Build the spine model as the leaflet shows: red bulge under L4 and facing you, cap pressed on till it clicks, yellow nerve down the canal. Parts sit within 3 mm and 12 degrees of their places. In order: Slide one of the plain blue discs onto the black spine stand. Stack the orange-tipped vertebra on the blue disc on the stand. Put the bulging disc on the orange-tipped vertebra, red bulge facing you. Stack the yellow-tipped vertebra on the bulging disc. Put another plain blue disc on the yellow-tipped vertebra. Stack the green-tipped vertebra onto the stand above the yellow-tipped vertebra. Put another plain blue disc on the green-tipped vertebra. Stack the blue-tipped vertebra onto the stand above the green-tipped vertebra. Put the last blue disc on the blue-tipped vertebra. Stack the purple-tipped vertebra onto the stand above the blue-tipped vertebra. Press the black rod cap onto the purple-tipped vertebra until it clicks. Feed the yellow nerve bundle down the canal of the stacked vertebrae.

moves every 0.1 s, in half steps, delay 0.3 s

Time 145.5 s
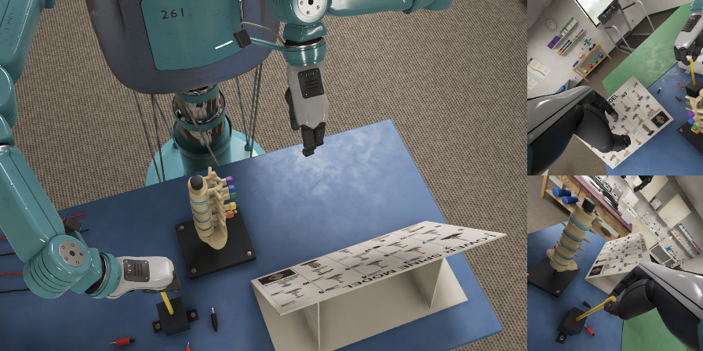C561 R462729325504600500599496515000t515537624i516558625m506544570e400667377 L521690377498600499468500595023t515479625i515427625m506457574e576658437

hold
R500492500m500500497
R500476500
R500462500
R500452500m500501498
R500448500
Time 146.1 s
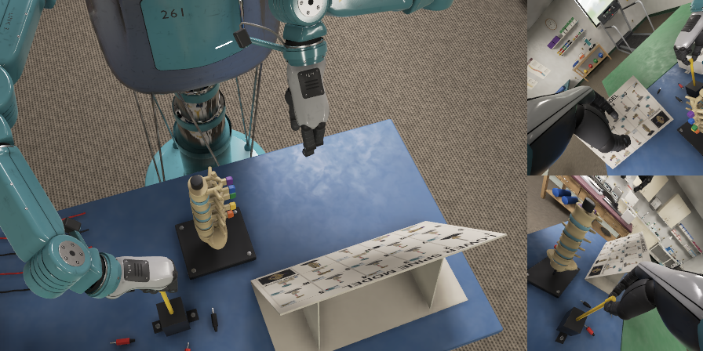C561 R462728325504600500599496515000t515537624i517558625m507544565e400666377 L521690377498600499468500595023t515479625i515427625m506457574e576658437

R500446500
R500446500
R501446502
R503438507e495460504
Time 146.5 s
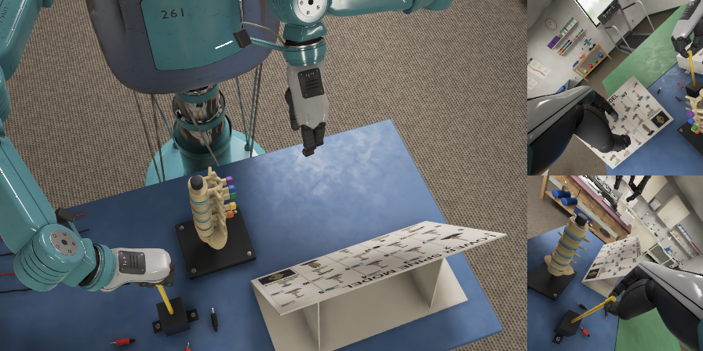C561 R462720325504600500599496515000t515537624i517558625m507545563e399662377 L521690377498600499468500595023t515479625i515427625m506457574e576658437

R506426515
R512414523
R517406530
R526404537
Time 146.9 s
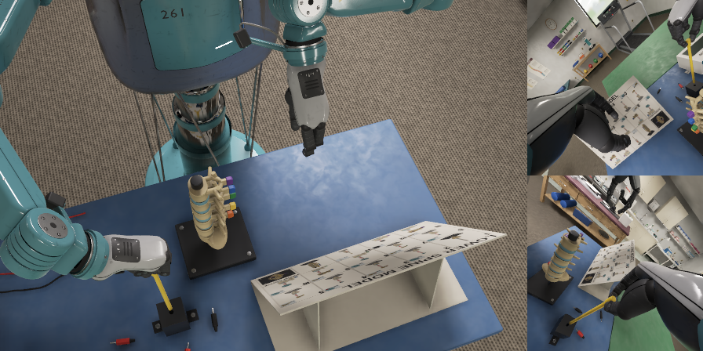C561 R462706325504600500599496515000t515537624i517558625m507545562e398655377 L521690377498600499468500595023t515479625i515427625m506457574e576658437

R535408542e505446513
R544412547e513446514
R547414550e519448514
R550418551
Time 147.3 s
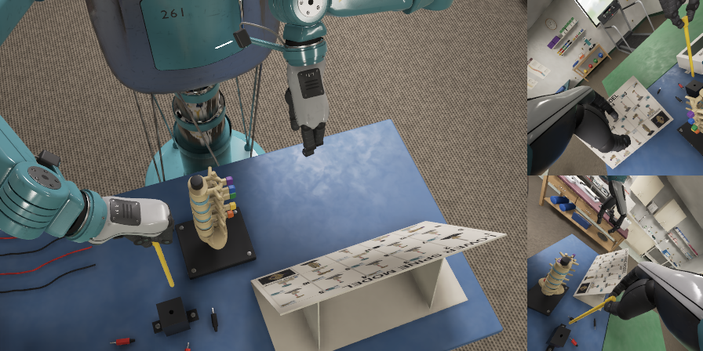C561 R466687332504600500599496515000t515537624i517558625m507545562e396645379 L521690377498600499468500595023t515479625i515427625m506457574e576658437

R550420551502500499500
R548424558
R546428568
R533444577
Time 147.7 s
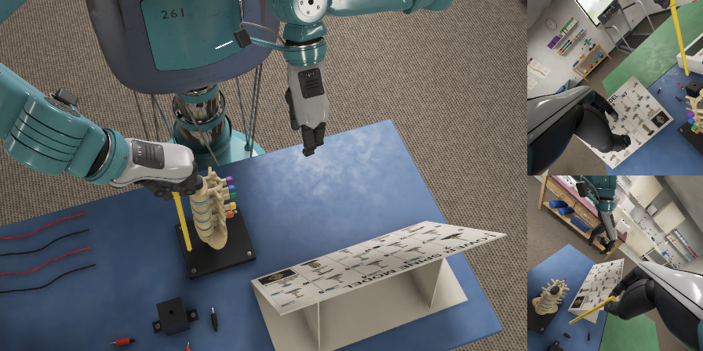C561 R476668342504600500599496515000t515537624i517558625m507545562e399634383 L521690377498600499468500595023t515479625i515427625m506457574e576658437

R514466585
R497486575
R488502555t503518493i502484494
R491508530
